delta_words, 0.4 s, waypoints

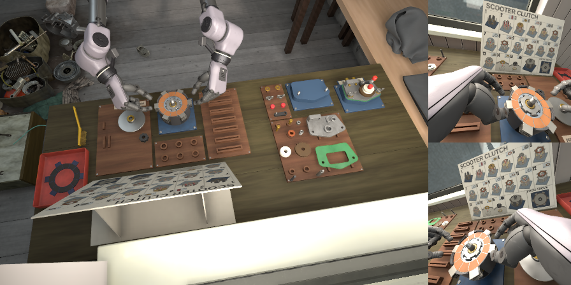R -227 716 476, 77 64 7, 0 12 -99, 15, tips 15 24 124, 22 65 125, 5 45 64, -12 42 57, -28 39 51. L -64 716 502, -67 73 -15, -32 -10 94, 15, tips 15 -25 124, 22 -67 126, 5 -43 67, -12 -41 60, -27 -39 54. Base. Camera 814, 0 91 42, 100 0 0

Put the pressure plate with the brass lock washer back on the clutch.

R left 2 up 4 tipaway 0 close 1t500501500i500502500m500499509r500498508l500499508 L right 2 up 4 away 1 tipaway 0 open 1t501500500i499499500m500500506r500501506l500501505 B500500500
